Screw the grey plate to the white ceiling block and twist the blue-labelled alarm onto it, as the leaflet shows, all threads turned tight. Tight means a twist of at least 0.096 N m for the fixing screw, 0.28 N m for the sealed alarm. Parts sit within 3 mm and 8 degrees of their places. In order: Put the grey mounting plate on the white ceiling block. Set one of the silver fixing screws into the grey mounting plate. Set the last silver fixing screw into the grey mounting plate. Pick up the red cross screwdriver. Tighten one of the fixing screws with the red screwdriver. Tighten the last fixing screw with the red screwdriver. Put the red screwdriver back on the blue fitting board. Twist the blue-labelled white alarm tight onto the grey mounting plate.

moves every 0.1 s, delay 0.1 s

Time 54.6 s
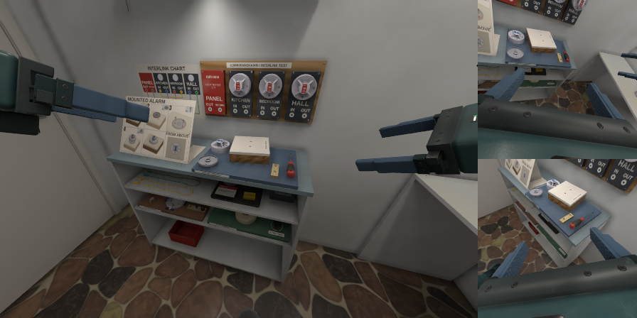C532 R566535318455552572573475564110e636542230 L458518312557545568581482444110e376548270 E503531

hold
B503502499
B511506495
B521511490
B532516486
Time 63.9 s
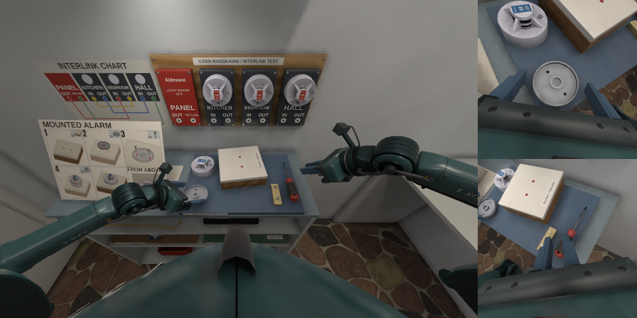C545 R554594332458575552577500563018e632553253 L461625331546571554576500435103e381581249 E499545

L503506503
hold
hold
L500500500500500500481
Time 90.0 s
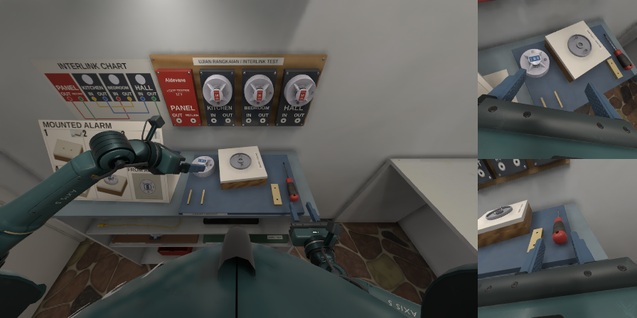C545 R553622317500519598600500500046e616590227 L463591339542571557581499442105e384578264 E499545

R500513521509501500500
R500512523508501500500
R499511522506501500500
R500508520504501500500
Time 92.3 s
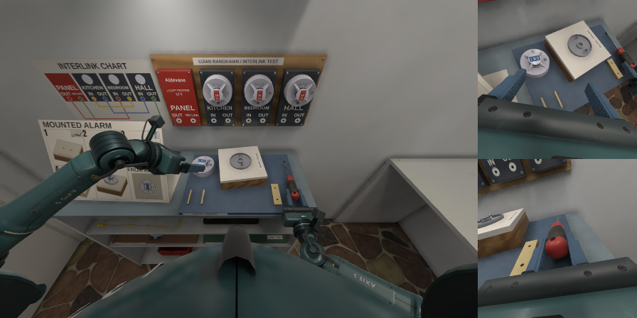C545 R553625333503508600600499497033e607599234 L463591339542571557581499442105e384578264 E499545

R493455501489499497500e513489515
R489449502485499496500e508491525
R485449502482499495500e498496537
R482451503479498494500
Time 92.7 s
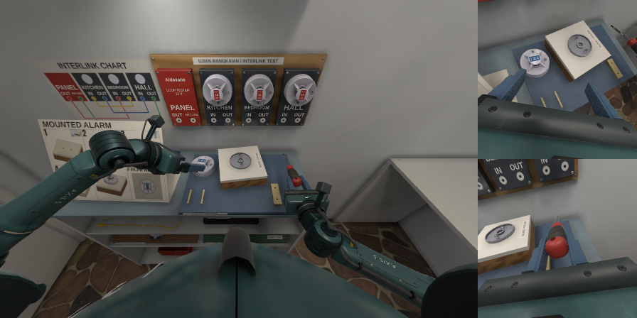C545 R549605334503527596600494499033e612595240 L463590339542571557581499442105e384578264 E499545

R479455504478496494500
R477461506477495494500
R476466508477496494500
R476473509479496495500
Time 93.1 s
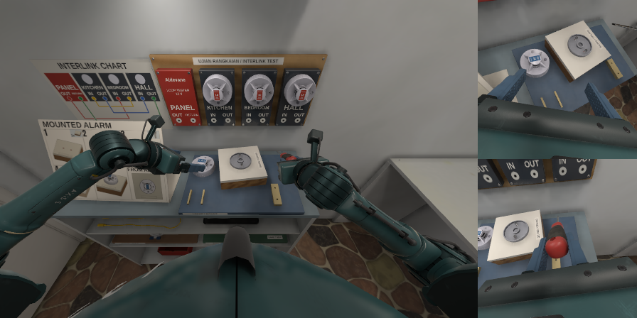C545 R540586336502557582599487507033e602594266 L463591339542571557581499442105e384578264 E499545

R475477510479495496500e468466559
R475480512479495496500e488443556
R475480514479495496500e492432550
R474482515478495497500e485441538
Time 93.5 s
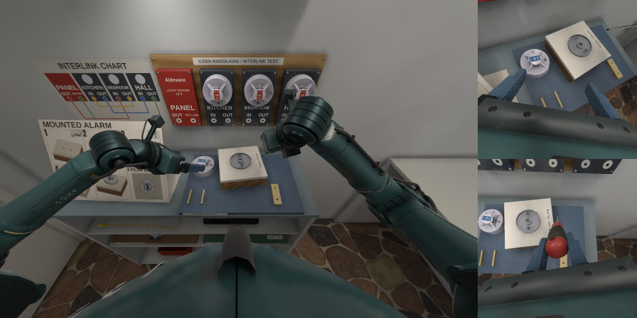C545 R529576341501580559597484519033e588580292 L463591339542571557581499442105e384578264 E499545

R472484516477495498500e476452529
R471488518477494498500e471457523
R470492519478494499500e467458519
R471496518480494500500e467462514
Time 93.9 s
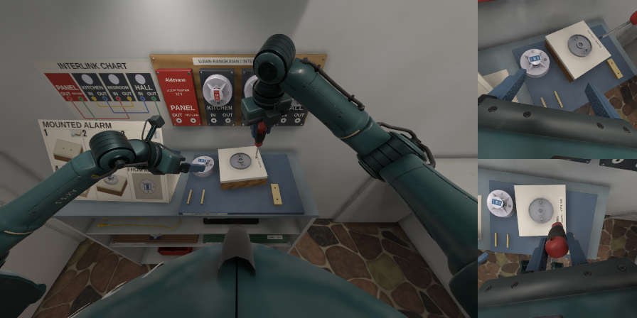C545 R517570348501596528594490532033e578557306 L463591339542571557581499442105e384578264 E499545

R474499516482495500500e468466509
R481500513486496500500e472475505
R487501509492497500500e479483503
R493502506496499500500e489490501
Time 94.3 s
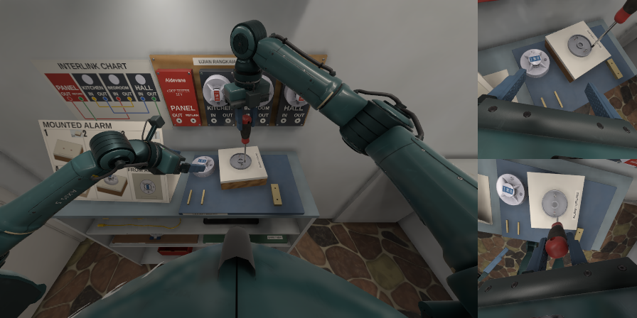C545 R507570354500600503591499541033e564542311 L463591339542571557581499442105e384578264 E499545

Re497496500
hold
hold
hold
